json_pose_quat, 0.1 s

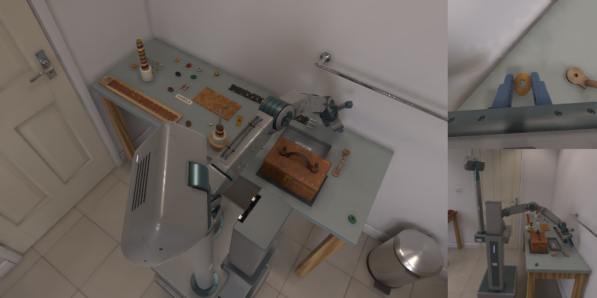R -163 -764 62, -44 -44 -78, -72 69 1, 27. Base. Camera -203 275 1118, 31 -47 -82, -81 -59 3
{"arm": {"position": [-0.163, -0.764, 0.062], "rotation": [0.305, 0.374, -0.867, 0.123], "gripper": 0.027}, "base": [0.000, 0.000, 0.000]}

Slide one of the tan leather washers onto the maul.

{"arm": {"position": [-0.124, -0.726, 0.083], "rotation": [0.308, 0.349, -0.878, 0.115], "gripper": 0.017}}
